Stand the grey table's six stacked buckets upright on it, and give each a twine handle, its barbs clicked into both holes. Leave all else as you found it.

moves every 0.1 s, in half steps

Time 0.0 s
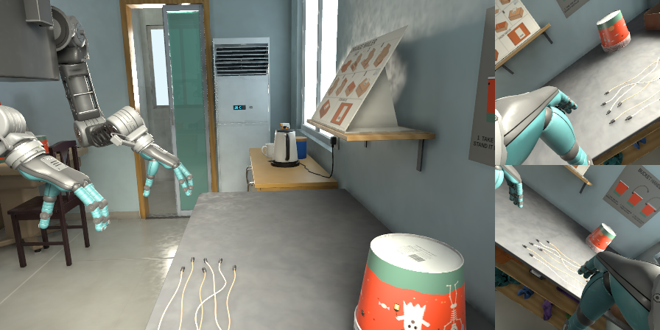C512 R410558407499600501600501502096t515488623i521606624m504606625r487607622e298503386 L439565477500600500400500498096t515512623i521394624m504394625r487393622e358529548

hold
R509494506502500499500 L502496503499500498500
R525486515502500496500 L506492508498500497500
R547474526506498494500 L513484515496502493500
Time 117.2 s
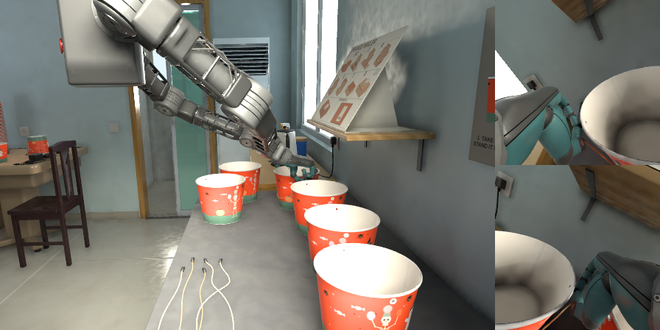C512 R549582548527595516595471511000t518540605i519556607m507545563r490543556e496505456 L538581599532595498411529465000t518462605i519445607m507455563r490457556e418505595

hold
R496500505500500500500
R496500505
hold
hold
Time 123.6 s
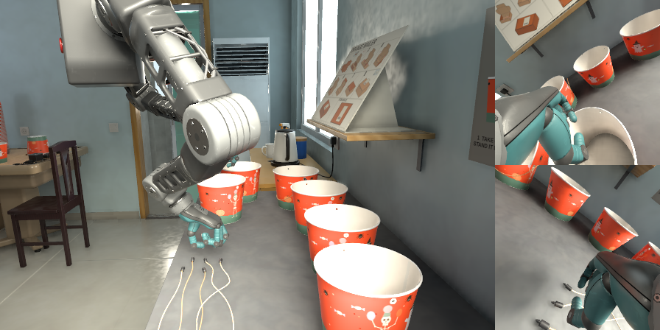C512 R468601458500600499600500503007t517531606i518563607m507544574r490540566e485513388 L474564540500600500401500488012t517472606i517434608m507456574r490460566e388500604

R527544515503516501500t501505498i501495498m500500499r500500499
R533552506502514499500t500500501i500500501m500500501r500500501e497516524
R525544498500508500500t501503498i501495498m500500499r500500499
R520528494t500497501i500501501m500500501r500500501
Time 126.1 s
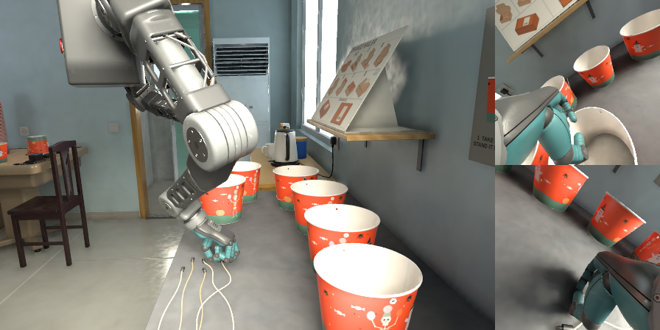C512 R475612459500600500600500494000t518539605i519555607m507544566r490541558e485516392 L474564540500600500401500488012t517472606i517434608m507456574r490460566e388500604

R502474499m500501498r500501498
R506466501500496500500
R511446502500492500500e520472484
R517426503500486500500e530460477
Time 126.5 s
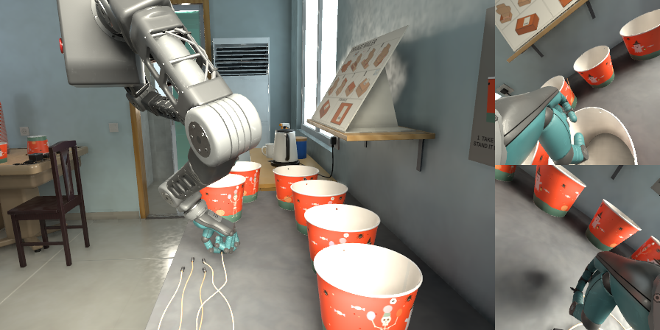C512 R476606459500600500600500496000t518538605i519555607m507544564r490542556e487512389 L474564540501600500401501488012t517472606i517434608m507456574r490460566e388500604

R526412506500476500500e534448468
R534406511499466498500e534438460
R543404514499456498500e535424455
R549404515500450500500e530414451
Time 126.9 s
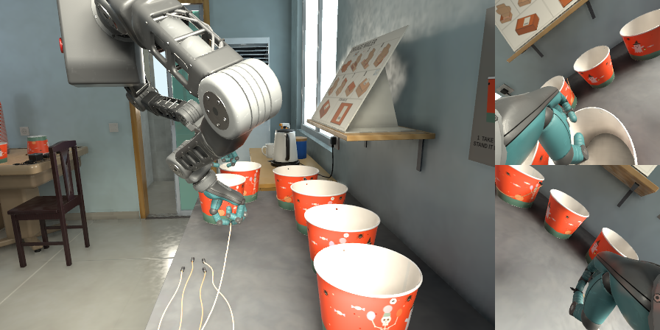C512 R484584461500600500598500521000t518538605i519555607m507545564r490542556e495498381 L474564540501600500401501488012t517472606i517434608m507456574r490460566e388500604

R552404516500446500500e520408448
R550406520500446500500e510410450
R547412531500448500500e509422467 L500500500
R543422546500450500500 L501502497
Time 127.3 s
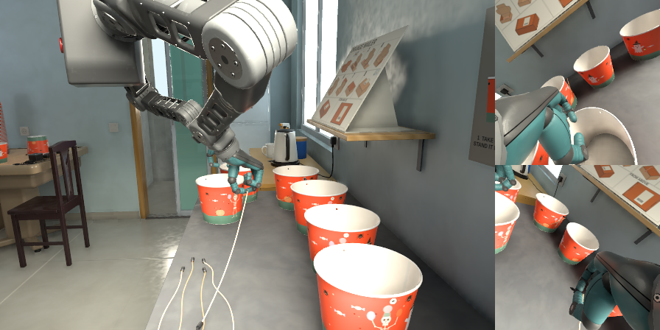C512 R494564466500600500582500557000t518538605i519555607m507545564r490542556e498480371 L474564540501600500401501488012t517472606i517434608m507456574r490460566e388500604

R538434564500454500500 L505504482500502500500
R533442577502458499500 L507508461500506500500
R530448584502458499500 L512518432500512500500
R530450584500460500500 L516528409500518500500
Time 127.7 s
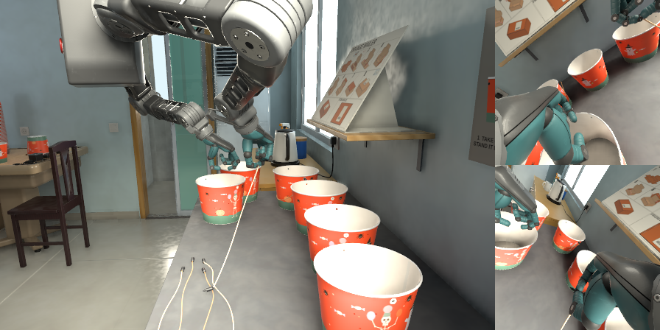C512 R502551482500600500558500581000t518538605i519555607m507545564r490542556e505473377 L475566531501600500400501493012t517472606i517434608m507456574r490460566e392506600

R529456582500466500500 L521534396500524500500e556552447
R528464580500472500500 L523540395500526500500e561546444
R526474577500480500500t501516490i504482486m500501499r500501500 L524544397500526500500
R523480574501486502500 L523550398500526500500
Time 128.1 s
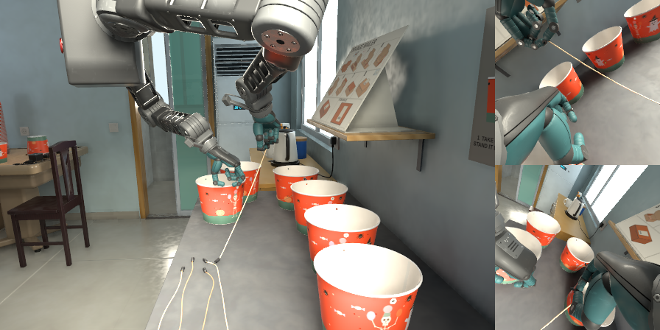C512 R508543499500600500540500592000t518538605i519555607m507545563r490542556e514469391 L480574509500600500401500512012t517472606i517434608m507456574r490460566e405517588

R522486572501488502500e529486567 L520552397500526500500
R524488571502488499500 L519550400500524500500
R522494565502490499500 L524550407498520501500e548522431
R519504557500494500500 L525552416497516499500e544518434
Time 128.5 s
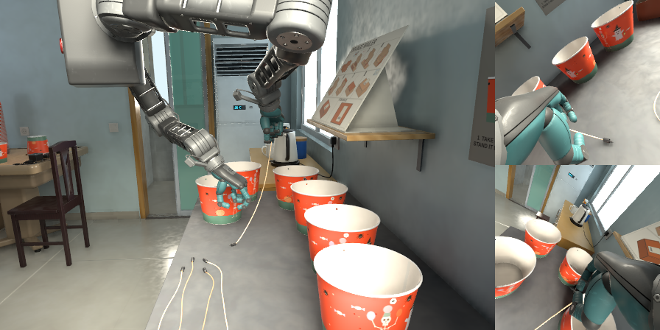C512 R513541514500600500531500595000t518538605i519555607m507546563r490543556e520467405 L485586487500600501404500529012t517472606i517434608m507456574r490460566e415523572

R518514548 L523544441e531514445
R513520537 L518532466500502500500
R508518526 L510516486
R504512517502498499500
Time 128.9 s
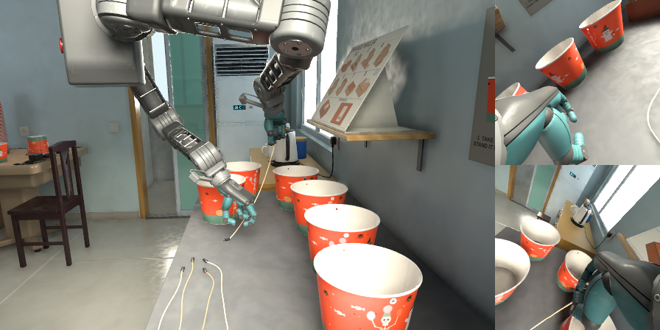C512 R516545523500600499531501595000t518538605i519555607m507546563r490543556e521469413 L489593478500600501405500533012t517472606i517434608m507456574r490460566e420526563

R501506509
hold
hold
hold
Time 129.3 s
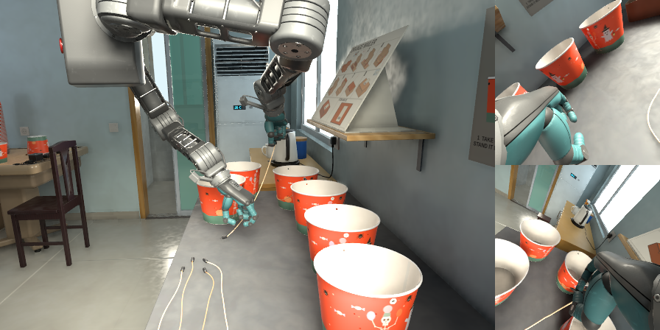C512 R516545524500600500530500596000t518538605i519555607m507546563r490543556e521470414 L489593478500600500405500533012t517472606i517434608m507456574r490460566e420526563

hold
hold
hold
hold
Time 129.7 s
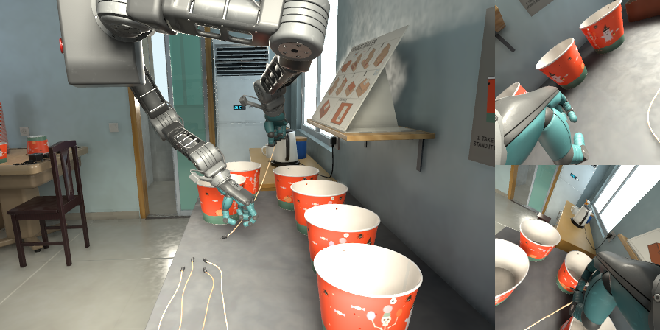C512 R516545524500600500530500596000t518538605i519555607m507546563r490543556e521470414 L489593478500600500405500533012t517472606i517434608m507456574r490460566e420526564

hold
hold
hold
Rt501516491i504482485
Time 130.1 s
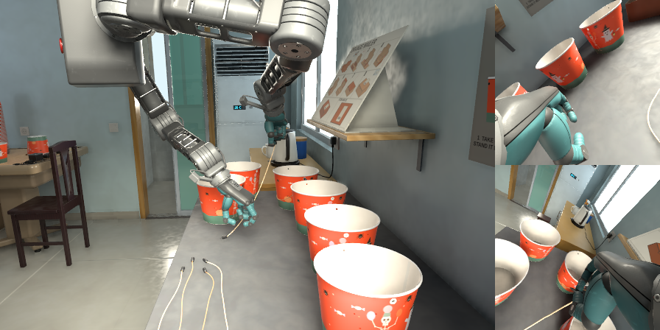C512 R516545524500600500530500596000t518538605i519555607m507546563r490543556e521470414 L489593478500600500405500533012t517472606i517434608m507456574r490460566e420526564

hold
hold
hold
hold
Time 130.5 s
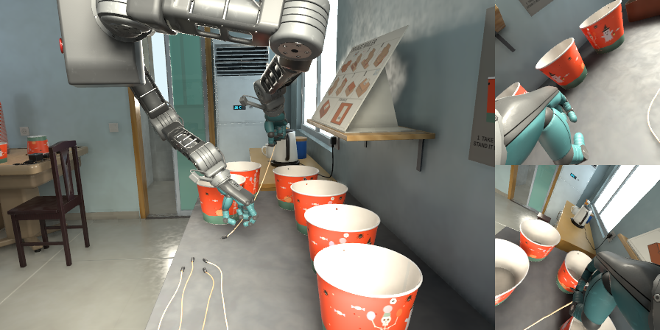C512 R516545524500600500530500596000t518538605i519555607m507546563r490543556e521470414 L489593478500600500405500533012t517472606i517434608m507456574r490460566e420526564

hold
hold
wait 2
R500498500 L501498502
R499490496 L498482508
